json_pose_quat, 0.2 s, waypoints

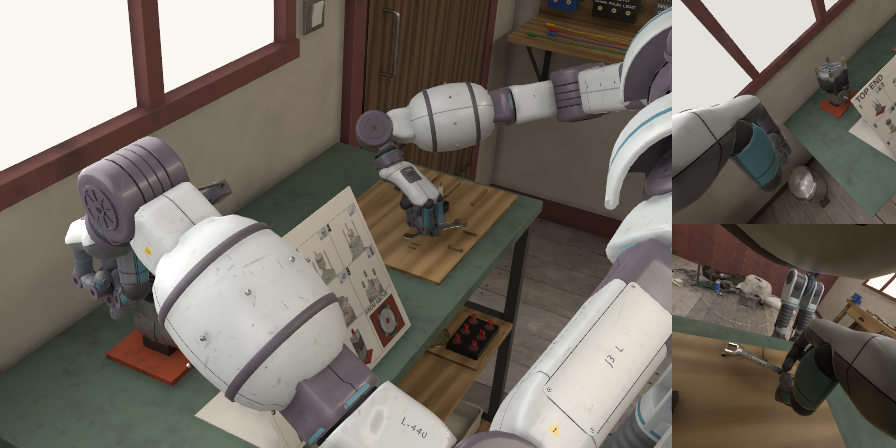R 475 -419 40, -18 1 -98, -78 60 15, 0, tips 25 44 133, 27 70 137, 9 56 78. L 678 474 401, 0 0 -100, -87 50 0, 0, tips 29 -55 100, 26 -61 154, 8 -55 93. Base. Camera 178 1207 1038, 25 -82 -51, -95 -31 3
{"right": {"position": [0.475, -0.419, 0.040], "rotation": [0.079, 0.444, -0.891, -0.047], "gripper": 0.000, "thumb": [0.025, 0.044, 0.133], "index": [0.027, 0.070, 0.137], "middle": [0.009, 0.056, 0.078]}, "left": {"position": [0.678, 0.474, 0.401], "rotation": [0.001, -0.501, 0.866, 0.001], "gripper": 0.000, "thumb": [0.029, -0.055, 0.100], "index": [0.026, -0.061, 0.154], "middle": [0.008, -0.055, 0.093]}, "base": [0.000, 0.000, 0.000]}

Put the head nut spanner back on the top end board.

{"right": {"position": [0.442, -0.431, 0.039], "rotation": [0.087, 0.528, -0.844, -0.040], "thumb": [0.025, 0.055, 0.128], "index": [0.029, 0.058, 0.129], "middle": [0.009, 0.056, 0.079]}, "left": {"position": [0.677, 0.474, 0.401], "rotation": [0.001, -0.501, 0.866, -0.001], "thumb": [0.030, -0.055, 0.100], "index": [0.026, -0.060, 0.154], "middle": [0.008, -0.054, 0.094]}, "base": [0.000, 0.000, -0.001]}
